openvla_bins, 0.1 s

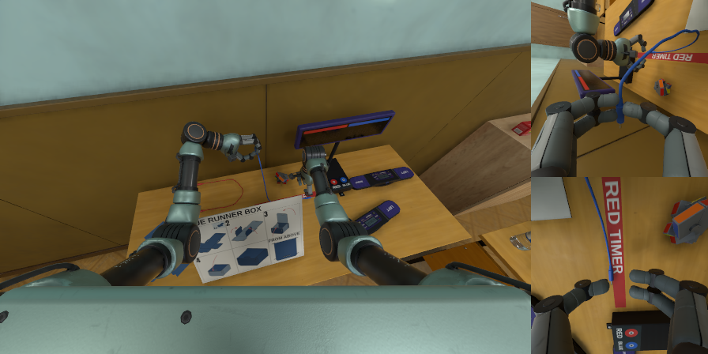R 183 52 849, 3 57 82, -23 -80 56, 24, tips 0 -21 129, 12 20 131, -12 20 131. L -28 -98 679, 85 13 51, -48 62 62, 4, tips 0 12 129, 12 -8 130, -12 -9 131. Base. Head 0 55. Camera 810, 0 -57 -82

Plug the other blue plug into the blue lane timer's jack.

133 137 135 128 128 128 49 128 128 128 128 128 128 128 128 128 128 128 128 128 128 128 0 128 128 128 128 128 128 128 128 128 128 128 128 128 128
